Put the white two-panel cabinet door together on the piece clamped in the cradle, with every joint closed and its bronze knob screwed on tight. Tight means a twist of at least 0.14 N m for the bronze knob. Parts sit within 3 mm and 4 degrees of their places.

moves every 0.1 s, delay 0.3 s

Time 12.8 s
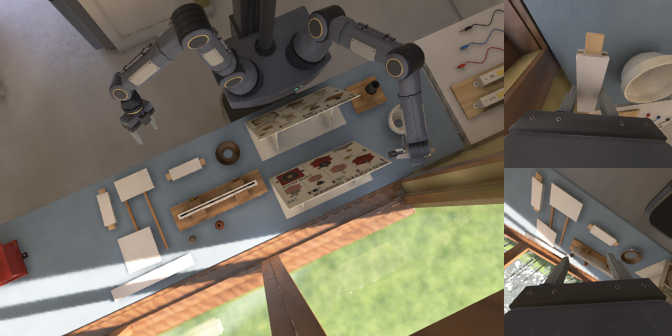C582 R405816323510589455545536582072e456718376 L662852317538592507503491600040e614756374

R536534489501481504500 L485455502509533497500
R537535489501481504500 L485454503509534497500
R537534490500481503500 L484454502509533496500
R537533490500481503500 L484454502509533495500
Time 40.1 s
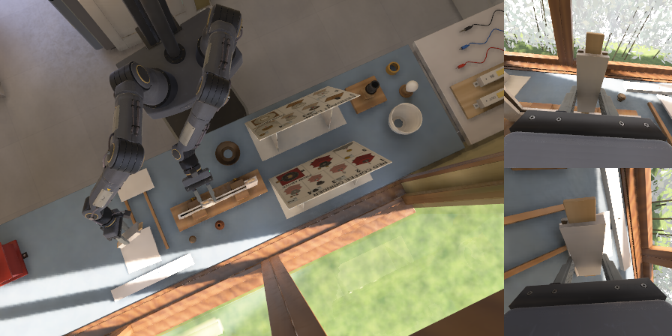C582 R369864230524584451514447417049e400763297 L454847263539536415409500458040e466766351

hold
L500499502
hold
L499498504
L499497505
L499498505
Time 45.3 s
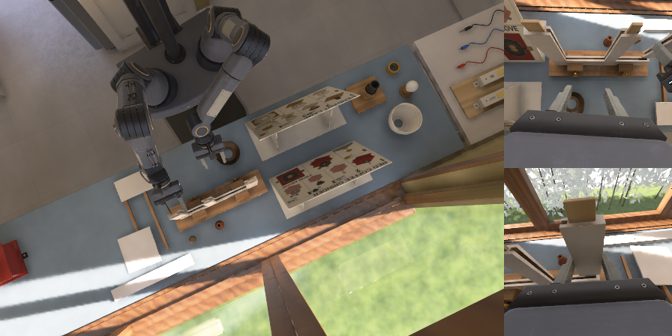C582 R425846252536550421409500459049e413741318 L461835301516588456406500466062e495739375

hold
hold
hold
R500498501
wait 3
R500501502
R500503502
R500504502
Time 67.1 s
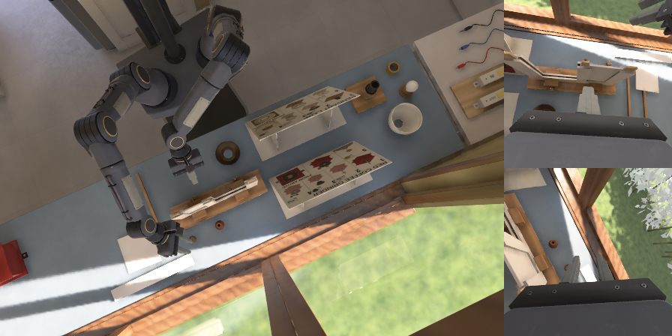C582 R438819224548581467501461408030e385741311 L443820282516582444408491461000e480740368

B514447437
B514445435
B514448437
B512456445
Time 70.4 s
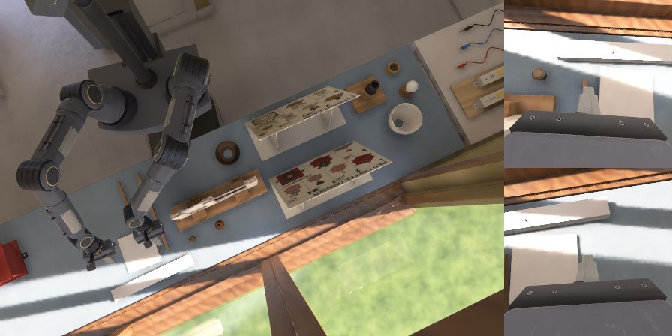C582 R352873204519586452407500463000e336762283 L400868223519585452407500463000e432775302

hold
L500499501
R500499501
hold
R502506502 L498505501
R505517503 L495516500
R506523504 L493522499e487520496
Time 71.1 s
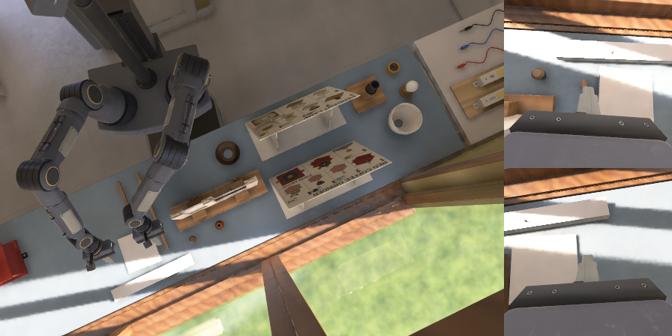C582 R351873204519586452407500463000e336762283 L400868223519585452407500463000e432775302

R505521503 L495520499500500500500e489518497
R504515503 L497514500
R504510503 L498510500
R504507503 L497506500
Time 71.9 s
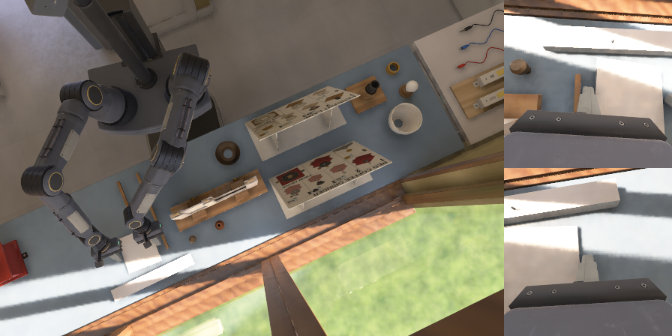C582 R354884205519585451407500464000e335770279 L396879222519585452407500463000e426785301

R509497504
R508494503
R507491503500499499500
R506490503
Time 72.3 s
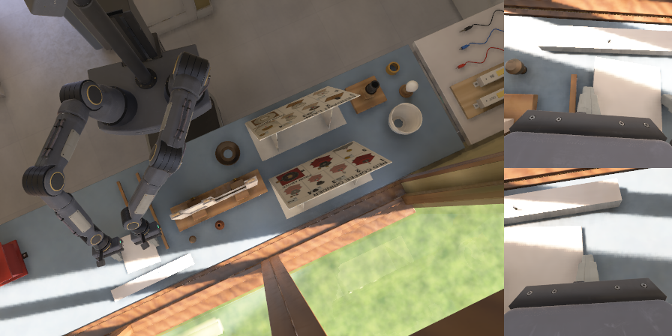C582 R355884206518585451407499464000e336769279 L395879221520585452407501463000e425786301

R506490503
R507492503
hold
hold
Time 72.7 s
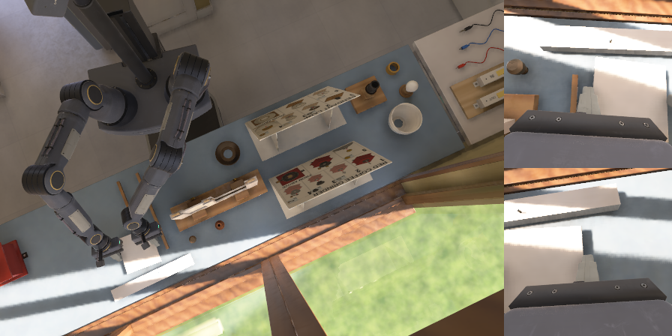C582 R355880206518585451407498464000e337766280 L395880221521585452407501463000e425786301

hold
R507489504 L496488500
R506479505 L495478501
R501475510 L490474506
R494478517501500499500 L483477513500502502500
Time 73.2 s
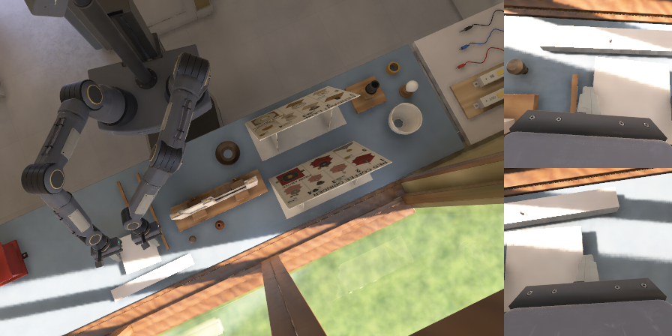C582 R355879206517585451407498464000e337765281 L395879222521585452407502463000e425785301

R482488530501502499500 L472487524500504502500
R471498541501504498500 L462497534500505502500
R464503549501504498500 L455502540499506501500e475488511
R462504552501504498500 L453502542499506501500e472490512
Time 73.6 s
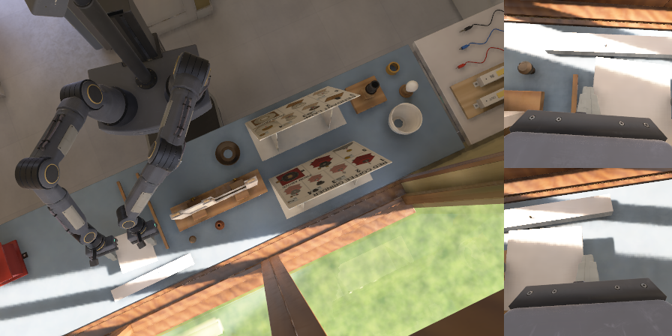C582 R351870210516585451406498465000e333756286 L392870225520586452407501463000e425778303

R463504552501504499500 L454502542500506502500e472493512
R464504552501504499500 L454502543500506502500
R464504551501504498500e447504538 L454503543500506502500
R463504552501504498500e449505543 L453503543500507502500
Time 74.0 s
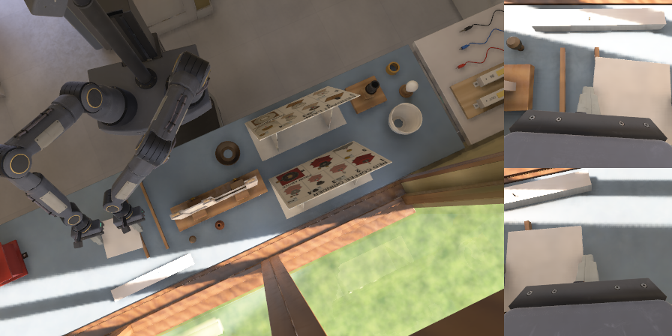C582 R333872229513585450404498473000e309753297 L375872241517586451404502470000e414773307

R463504552501504498500e455505546 L453503543499507502500
R464503552501504498500 L454502543499506502500
R466501553501505498500 L456500542499507502500
R468501553500506498500 L458500540499509502500
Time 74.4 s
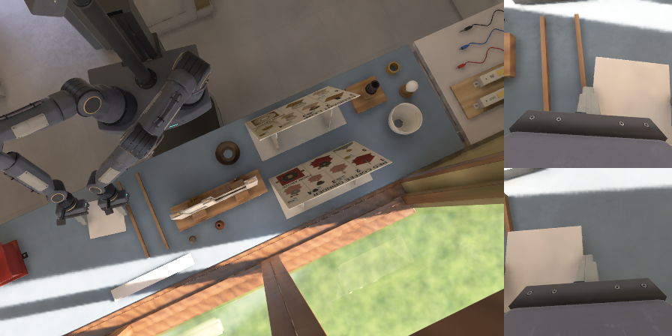C582 R315874250509586449402498480000e288755314 L357874258512586451402502478000e402772313

R479506541500506499500 L468505531499508502500
R489513529500504499500 L478511521500506502500
R498518516500502498500 L487516511500504502500
R504518506 L492517504
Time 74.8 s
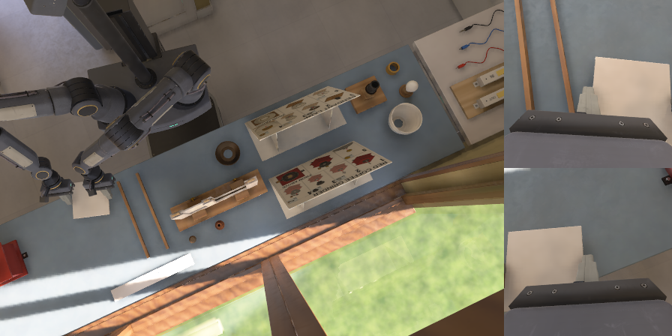C582 R298875270504585448401498490000e276756334 L340875275507586449401501488000e392773320

R507514502 L495513502
R507509502 L496507501
R507504502 L496502502
R507501502
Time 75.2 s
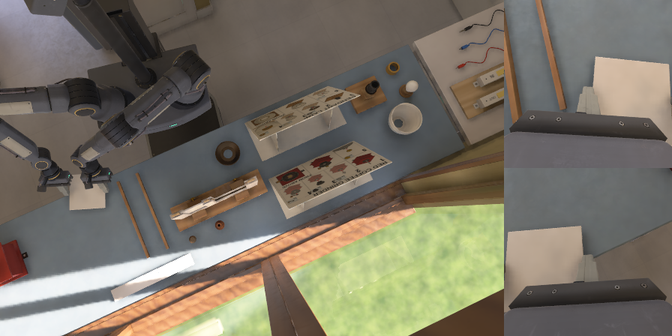C582 R294882275502585447400498494000e271764336 L337883278506586449400502492000e389778320

hold
hold
R502500502 L500500502
R498498502 L504498502
R494489501 L507491502
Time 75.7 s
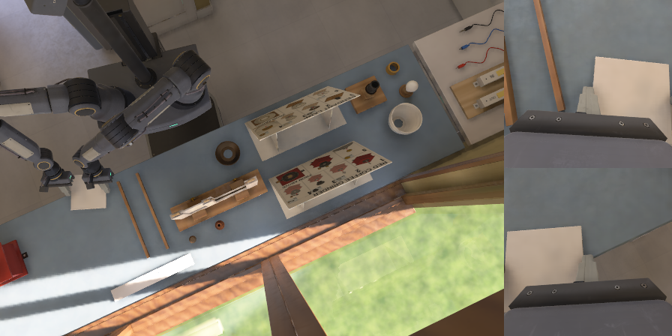C582 R294884275502585447400498494000e270765336 L337884278505585448400501492000e389779320

R492478500500500498500 L509483501
R493474501500501491500 L512474501500499500500
R494478502499501481500 L515468501500498500500e513473502
R494487502499501472500 L521463500500496500500
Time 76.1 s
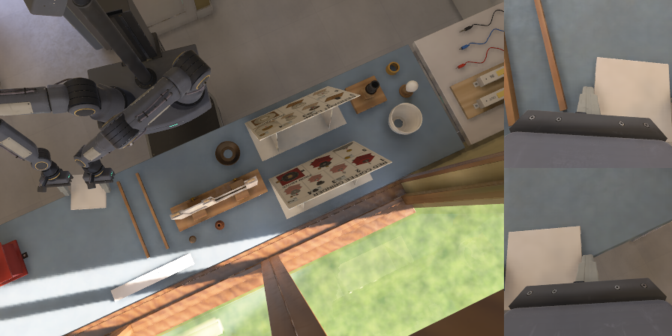C582 R292881275504585448400500493000e272761339 L339881279504586448400500493000e391774320

R495496503500502466500e481535535 L527461499500494500500
R497500503502502464500 L532460497501492500500
R498500502503500464500 L535460497501491500500
R498500503505499463500 L537459497500490499500
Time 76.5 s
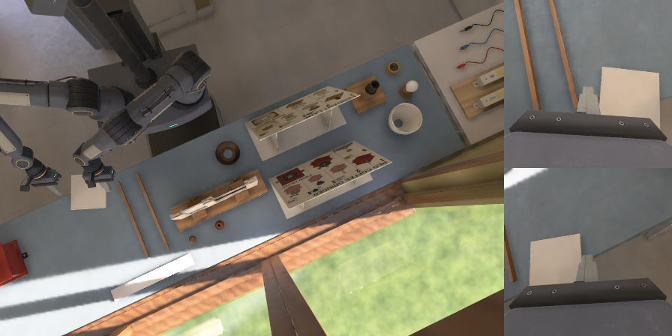C582 R289874276529580448405531495000e267767355 L346868279506585448401500488000e399761321

R498500505507498463500 L536459497500490499500
R498502510507497464500 L535460497500490499500
R500506515505498465500 L535461497500491500500
R503515525501501466500 L534462498500491500500
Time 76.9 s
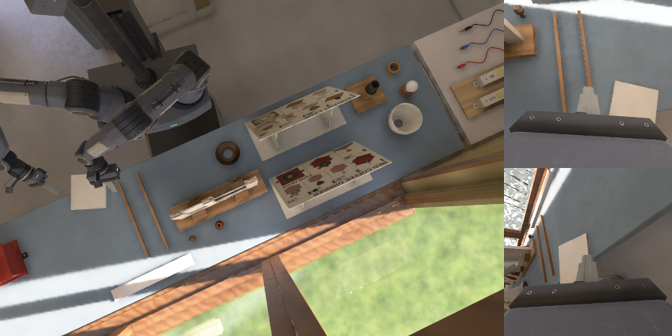C582 R288874276567557452435576500000e261785354 L361850277513586450403500475000e413748323

R505521531496504469500 L530466499500492499500
R505520529495505476500 L523473499499494499500
R504514520496504485500 L516482499500496499500
R503507511498502492500 L509491500
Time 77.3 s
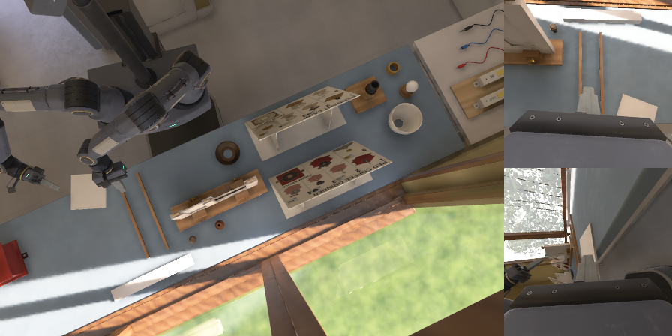C582 R287879284587520455480598504000e261811356 L375834276519586452407500463000e425738327

L503497500500499500500
R501499501500500500500 L501499501
L501499501
hold
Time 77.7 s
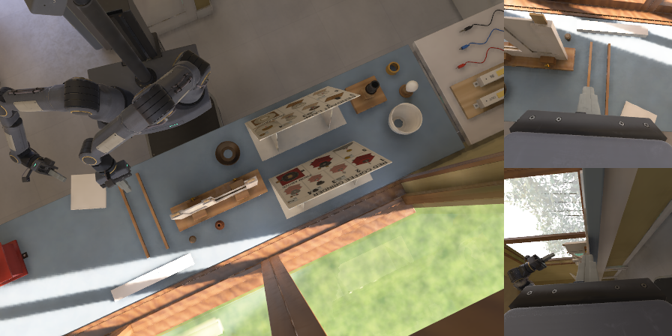C582 R288884291587500450500600500000e263821359 L380828275522586453409501459000e429736329

hold
R500499501500500500532
hold
hold
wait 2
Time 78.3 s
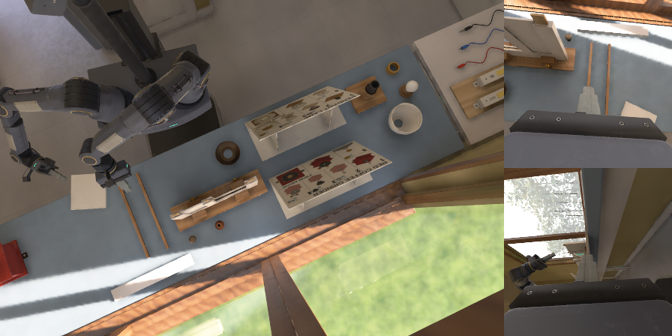C582 R288884291587500450500600500000e263821359 L380828275522585453409501458000e429736329

hold
R506499498
R514499493
R520499489
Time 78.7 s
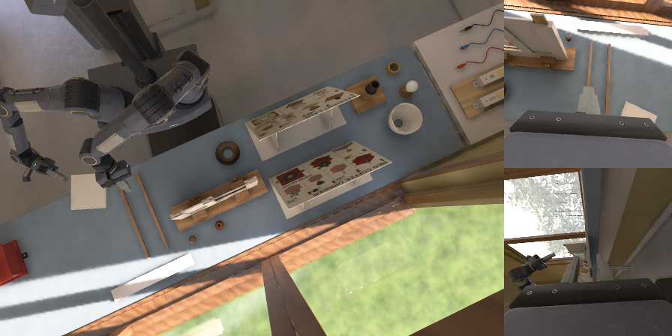C582 R288884291587500450500600500032e263821359 L380828275522585453409501458000e429736329

R522499487
R522499488
R521498489
R515498492
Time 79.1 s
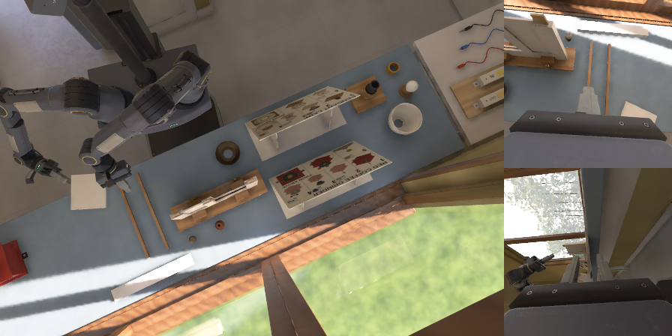C582 R294884288587500450500600500032e262821358 L380828275522585453409501458000e429736329

hold
hold
hold
hold
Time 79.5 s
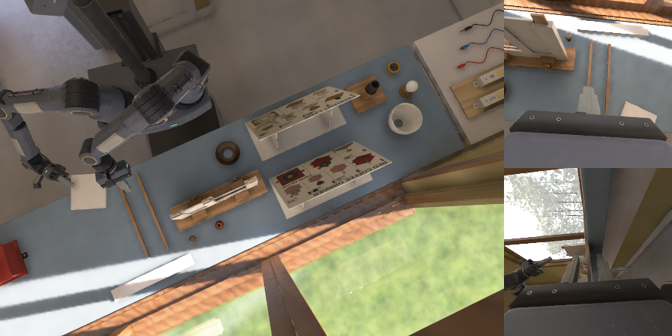C582 R302884283587500450500600500032e262820357 L380828275522585453409501458000e429736329

R501500501500500501468
hold
R501499501
hold
hold
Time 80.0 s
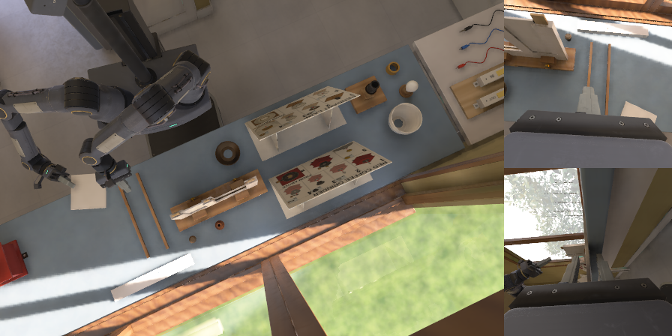C582 R302884283587501450499600500032e262820357 L380828275522585453409501458000e429736329

hold
R501497501
R501486501 L504497503500501499500
R501473501e496480509 L507495504501503498500
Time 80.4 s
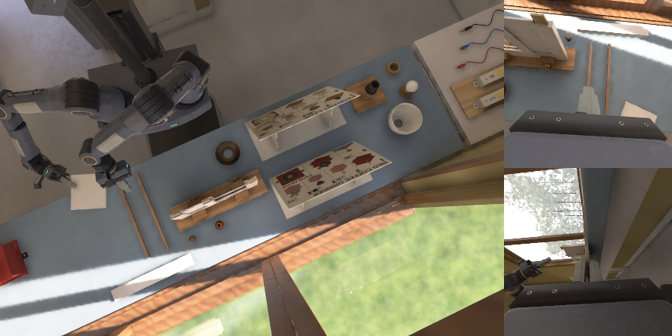C582 R302884283587501450499600500005e262820357 L380828275522585453409501458000e429736329

R503463501500500502500e495470512 L508494505501504497500e503495505
R507458499500499505500 L508494505501503497500
R519461495500497515500 L507494505501503497500
R532468492501493525500 L508495505502503498500
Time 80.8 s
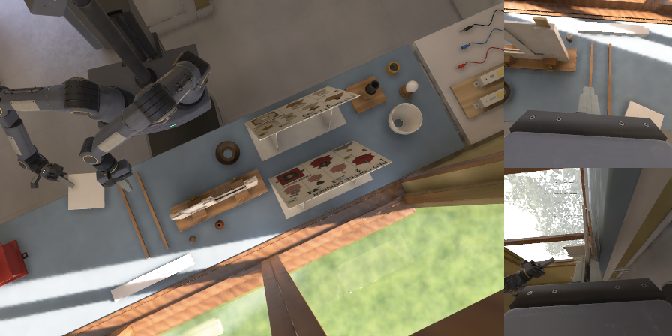C582 R302875283587502450498600500005e261812360 L383826276523585453408504461000e430734331

R539472490502490531500 L509493506502504497500
R542474489502488533500 L511492506502505496500
R542475490502486533500 L512491508503506496500
R541474490502484532500 L513490508503506495500
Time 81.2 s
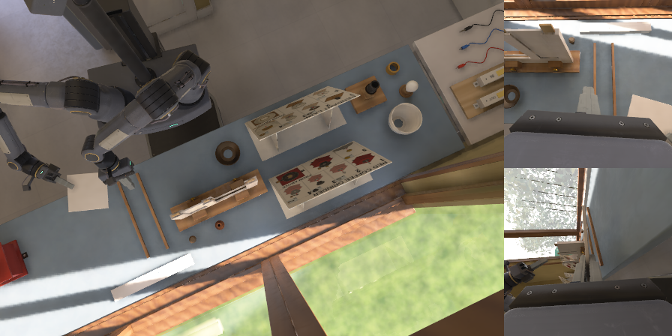C582 R314860280585532458465594500005e262783357 L386824278524585454406508466000e433733332

R544472490502481531500 L514489508503506495500
R546472492502480527500 L514490508503506495500
R547471493501480523500 L513490509503507495500
R549470494500479519500 L513489509503507495500
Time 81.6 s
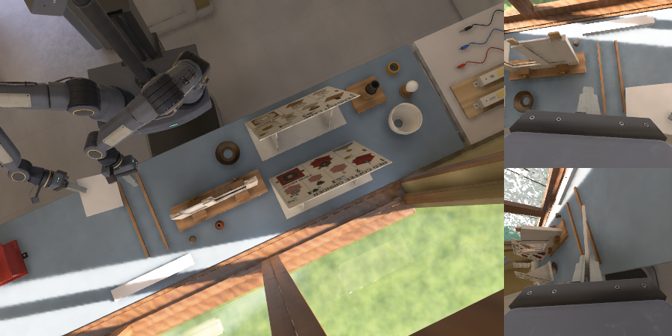C582 R332850275567571478426566489005e279750339 L391820281526586456404516476000e438730335

R552470495499478514500 L514489509503506495500
R553472496498477510500 L514489509503506495500
R554473497496477506500 L513490509503507495500
R557473498495478502500 L514489509503507495500
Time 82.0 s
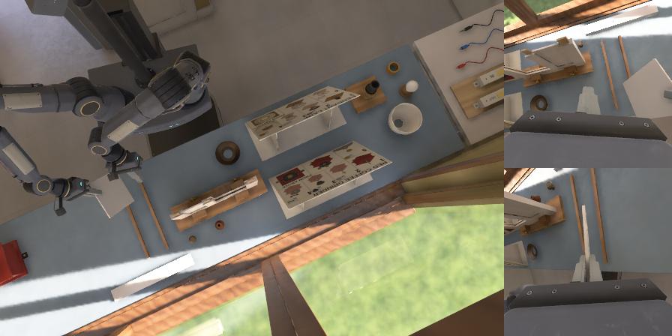C582 R353838273547588496417543464005e299735328 L396816284528586457404524486000e443728339

R558474500494479499500e511506476 L515489509503506495500
R559474501494478498500e512509473 L514489509503506495500
R557475501494479497500 L513490508503506495500
R558475501493479496500 L513491508504506495500
